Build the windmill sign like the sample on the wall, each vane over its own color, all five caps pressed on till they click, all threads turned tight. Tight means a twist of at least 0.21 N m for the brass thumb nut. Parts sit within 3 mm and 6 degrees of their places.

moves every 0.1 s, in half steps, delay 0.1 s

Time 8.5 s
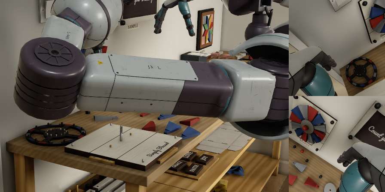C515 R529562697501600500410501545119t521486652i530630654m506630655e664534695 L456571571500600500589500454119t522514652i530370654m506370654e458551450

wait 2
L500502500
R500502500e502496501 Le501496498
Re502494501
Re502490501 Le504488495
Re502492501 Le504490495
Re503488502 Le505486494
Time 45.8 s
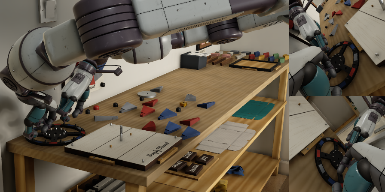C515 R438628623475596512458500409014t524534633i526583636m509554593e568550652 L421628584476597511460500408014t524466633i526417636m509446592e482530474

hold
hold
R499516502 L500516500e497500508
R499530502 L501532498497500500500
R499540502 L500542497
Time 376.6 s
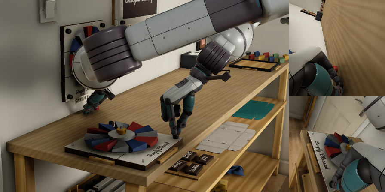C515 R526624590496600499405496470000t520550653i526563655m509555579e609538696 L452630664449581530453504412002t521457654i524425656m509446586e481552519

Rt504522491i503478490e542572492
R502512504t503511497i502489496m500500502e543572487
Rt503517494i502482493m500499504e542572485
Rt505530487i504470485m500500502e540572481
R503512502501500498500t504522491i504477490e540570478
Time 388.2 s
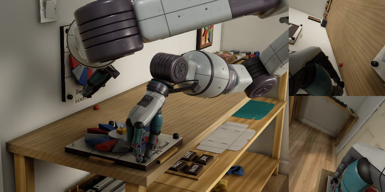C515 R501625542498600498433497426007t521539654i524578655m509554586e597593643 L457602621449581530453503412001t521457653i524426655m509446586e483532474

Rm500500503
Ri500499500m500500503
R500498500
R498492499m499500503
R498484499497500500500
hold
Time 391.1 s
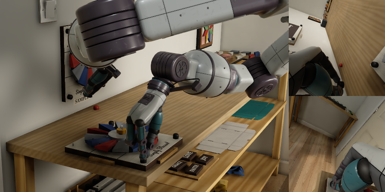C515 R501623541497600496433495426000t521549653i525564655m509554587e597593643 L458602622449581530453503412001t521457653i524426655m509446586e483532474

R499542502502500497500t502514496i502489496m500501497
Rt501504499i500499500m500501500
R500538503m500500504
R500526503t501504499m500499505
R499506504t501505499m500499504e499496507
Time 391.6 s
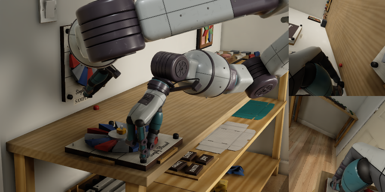C515 R502623541497600497433496426000t520548653i525563655m509555586e597593642 L458602622449581530453503412001t521457653i524426655m509446586e483532474

R502476507501502498500t501499500i499504501m500500503e493486512
R508448516500504500500t501488500i498515501m500500503
R525442547500514500500t501482500i497520500m500500503
R545460583501524498500t500482500i497521500 L502500497
R556482604501530498500i499513499 L500508477500490500500
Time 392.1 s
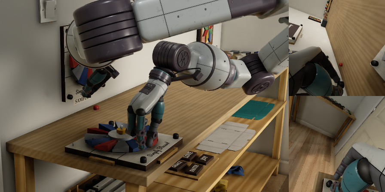C515 R503615545498600497430497429006t521539654i523576656m509554592e597591647 L457602621449581530453504412001t521457653i524426655m509446586e482532473

R558492608501530498500 L494516452500478500500
R556498607502530497500i500501499 L490526421500466500500
R556498604504530495500 L486526401500458500500
R555496603502530497500e586498556 L484530389500452500500
R555498598502528497500e584494552 L484530389500450503500
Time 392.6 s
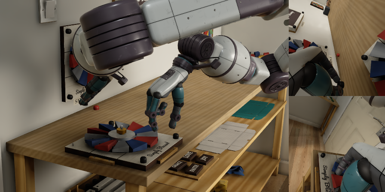C515 R517612572499600499414498450023t521528653i522588655m509554593e619593662 L455606607445581519473504404001t521457653i524426655m509446586e488533462

R544500584502524497500 L486532391499450502500
R532500560502518497500 L485532392499452502500
R517502531 L478538394499454502500
R505502509 L473542404499458502500
L472544435500472500500
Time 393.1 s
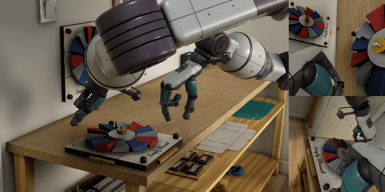C515 R527612590500600500406500466023t521528654i522588655m509554593e634592671 L451614578441581494514504401001t521457653i524426655m509446586e496531448

R497502500500500500500 L473542466500486500500
L483528489
hold
Lt502496499i500504499
hold
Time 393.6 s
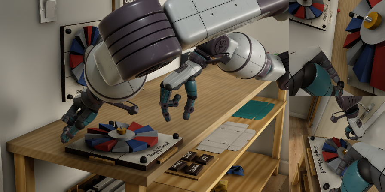C515 R527612590500600500406500466023t521528654i522588655m509554593e634592671 L445621569443581487527504404001t521457653i524426655m509446586e498532446

R501500498 L500502500
hold
hold
L500502500
hold
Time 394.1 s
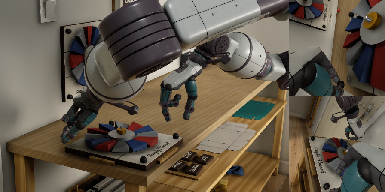C515 R527612590500600500406500466023t521528654i522588655m509554593e634592671 L446622569443581487527504404001t523457653i524426655m509446586e498532446

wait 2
R486504522496514499500t500504500i500497500 L512500504t500496499e496498505
R470508545493532499500i500498500 L523500510
R452512572488550499500t500505499i500497499m500500497 L529504512
R441512586487560500500t500501500i500498500m500501500 L523506510
R437514595486566502500t500503499i500498500e504520475 L514508505
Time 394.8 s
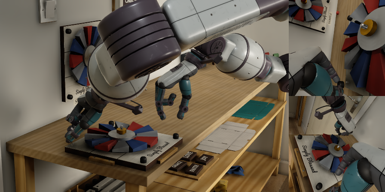C515 R521613598500600495401500485018t521531653i523586654m509554592e636595669 L449622570443581487527504404001t522457653i524426655m509446586e497533446

R435516597486568502500i500498500m500500498e499522472
R437516595486568505500t500499500i500501500m500500501e493524467 L500506500
R437516595488568509500i500500501e488526460 L500508500
R438516594490568510500e481526455 L500508500
R437516595491568511500e473524454 L500504500
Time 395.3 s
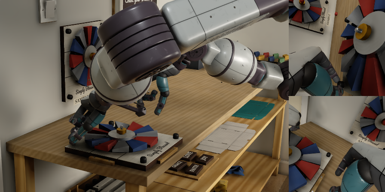C515 R504617621492598483409500542017t521532653i523585655m509554592e635600662 L451623571443581487527504404000t522457653i524426655m509446586e497534447

R436518592491568511500i500500499e465522450 L500506500t499497499
R437518591493570512500e459518448
R437516591496570515500e450512446
R437516591498570516500e442506448
R439516589499568514500e432502447 L501502498
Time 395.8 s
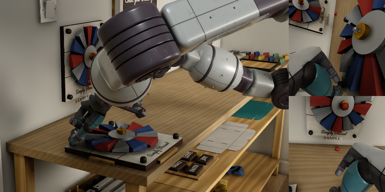C515 R487620645473595484448499585018t521531653i523584654m509555593e626605650 L451624571442581487527504404000t521457653i524426655m509446586e497535447

R437516588501568516500e424492448
R437516585503568515500e415482450
R438514581503566515500e411470459
R448512564503554512500e421462482
R461508548505540509500e439460504
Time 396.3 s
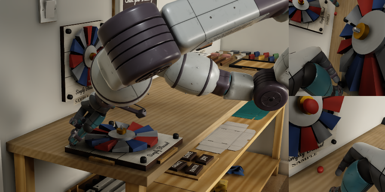C515 R471624667457590503504499600018t521531653i523584654m509555593e607602638 L451624571442581487527504404000t521456653i524426655m509446586e497535447

R479502527506522505500e465472509
hold
R500498500500502500500 Lt501496499
hold
hold
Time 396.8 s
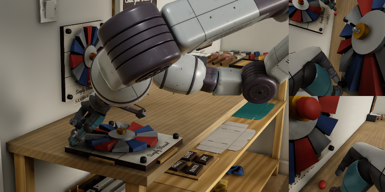C515 R465625675455588513523497597018t521531653i523584654m509555593e598596638 L451624571443581487527504404000t521456653i524426655m509446586e497535447

hold
hold
L500498500
hold
hold
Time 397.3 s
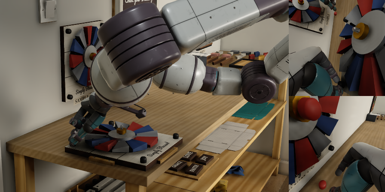C515 R465625675455588513523497597018t521531653i523584654m509555593e598596638 L451624571443581487527504404000t522456653i524426655m509446586e497535447

hold
Re502494517
R498498499e503478545
Re503464565
Re501454571
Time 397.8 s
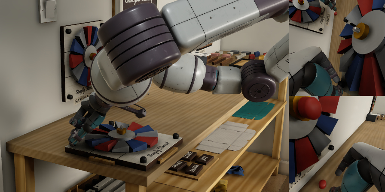C515 R465625674455588513523497597018t521531653i523584654m509555593e598594642 L451624571443581487527504404000t522456653i524426655m509446586e497535447

R500500500e499452570
Re496448568
R500498500e494444564
R497496500499498502500e492440559
R497496500e488436554
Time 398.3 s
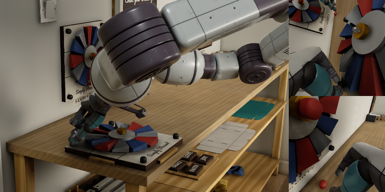C515 R465625674455588514523496597018t521531653i523584654m509555593e597582659 L451624571443581487527504404000t522456653i524426655m509446586e497535447

Re485434549
Re481432544
R500498500e479432540
R498498499e477430536
Re476426532
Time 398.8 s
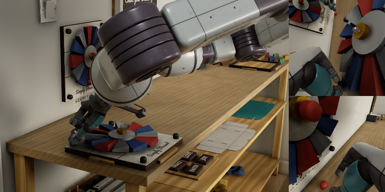C515 R465625674454588514523496597018t521531653i523584654m509555593e594566671 L451624571443581487527504404000t522456653i524426655m509446586e497535447

R498498499e475424526
Re474426520
Re481448511
hold
hold
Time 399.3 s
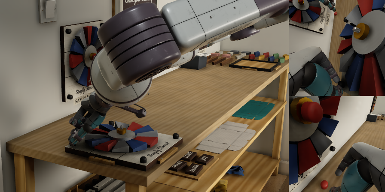C515 R465625675454588514523496597018t521531653i523584654m509555593e588549676 L451624571442581487527504404000t522456653i524426655m509446586e497535447

hold
hold
R486500502 L500494500
R472504504 L500488500
R466514504 L500484500
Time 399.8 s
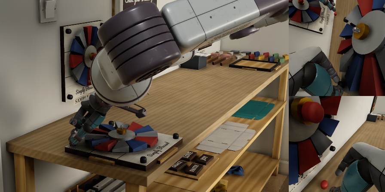C515 R464625675455588513522497597018t521531653i523584654m509555593e587548676 L451624571443581487527504404000t522456653i524426655m509446586e497535447

R472522504 L500484500
R479526504 L500482500
R484522505 L500480500
R492516504
hold
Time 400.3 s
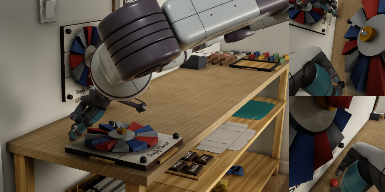C515 R458630676455588513523497597018t521531653i523584654m509555593e582551670 L451620571443581487527504404000t522456653i524426655m509446586e498532446

L498500499
Rt500501500
Rt500504500i500497500
hold
Rt499504500
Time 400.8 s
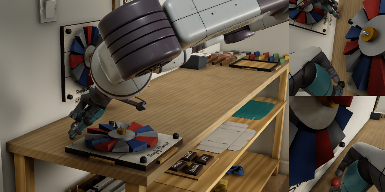C515 R457630676454588513522497597016t522533653i523584654m509555593e582551669 L451619571443581487527504404000t522456653i524426655m509446586e498532446

Rt499504500i500497500
Rt499504500
Rt499504500i500497501
Rt499505500i500497501
Rt499505500i501495500
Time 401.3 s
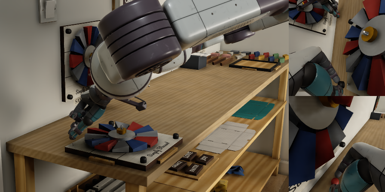C515 R457630676454588513522497597009t522537653i523579655m509555593e582551669 L451619571443581487527504404000t522456653i524426655m509446586e498532446

Rt499505500i501493500
Rt499502499i501497499
Rt499504498i500495498m500500498
Ri500496498m500499496
Rt499506499i500495499
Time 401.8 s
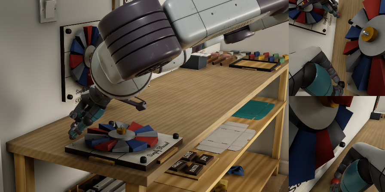C515 R457630676454588513522497597007t522538653i524576655m509555592e582551669 L451619571443581487527504404000t522456653i524426655m509446586e498532446

Rm500500496
hold
hold
Rm500500498 L497496520498504499500
L490492543497508500500
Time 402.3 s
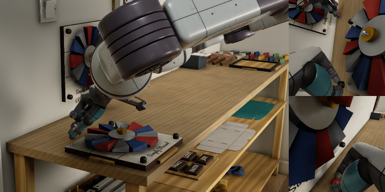C515 R457630676454588513522497597006t522539654i524576655m509555587e582551669 L451619571443581487527504404000t522456653i524426655m509446586e498532446

L474498573497512500500
L460510591498518499500
L449516602497520498500e467540576
L446516600496520499500e466534583
L448524586497518500500e471530576
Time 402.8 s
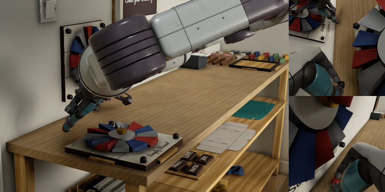C515 R457630676454588513522497597006t522539654i524576655m509554586e582551669 L442620591442581492514501401000t522456653i524426655m509446586e492541459

Re496494499 L450532565500514500500
L456540534500508500500
L466538512
L482530497
L492510497
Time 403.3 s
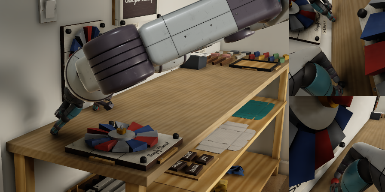C515 R457630676454588513522497597005t522540654i524576655m509554586e582550669 L431629603441581496506499400000t522456653i524426655m509446586e487547473

hold
hold
Lt501497500i500503500
Lt500499500i500501500
Lt500501500i500500499
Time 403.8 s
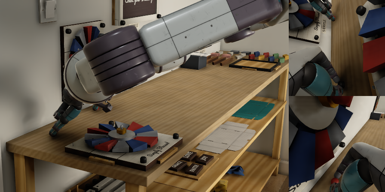C515 R457630676454588513522497597005t522540654i524576655m509554586e582550669 L431629603441581496506500400000t522456653i524426655m509446586e488547473

Li500499499
Lt500501500
Li500498500
Lt500503499i499497500
Lt500507500i499494500m500500502
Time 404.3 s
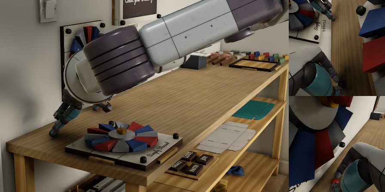C515 R457630676454588513522497597005t522540654i524576655m509554586e582550669 L431629603441581496506500400003t522458653i524424655m509446586e488547473

Lt500507500i499494500m500500503
hold
Lt500503500m500500503
Lm500500503
Rt500505499 L502500501
L509488502m500500503
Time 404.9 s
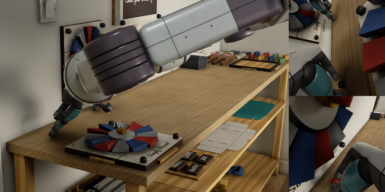C515 R457630676454588513522497597005t522540654i524576655m509554586e582550669 L431629603441581496506500400014t521466653i523418655m509446590e488547473

L516476502501500498500
L519462502502502491500
L513460500502502481500
L493470499503502470500
L473488499505502461500
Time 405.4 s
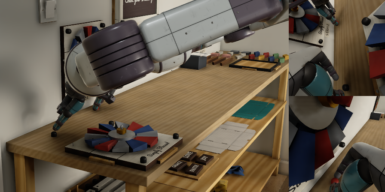C515 R457630676454588513522497597005t523539654i524576655m509554586e582550669 L435623603446584497505500400014t521466653i523417655m509446593e487543471

L461498498506502459500
L463498499507502462500e491498518
L470498500506502466500
L483500499503500477500
hold
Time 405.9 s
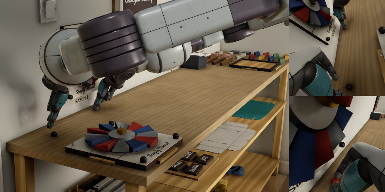C515 R457630676454588513522497597005t523540654i524576655m509554586e582551670 L429622602475597502504503400014t521466653i523417655m509446593e484539475

hold
L500502500500500500500
hold
hold
L508518499
L518534499
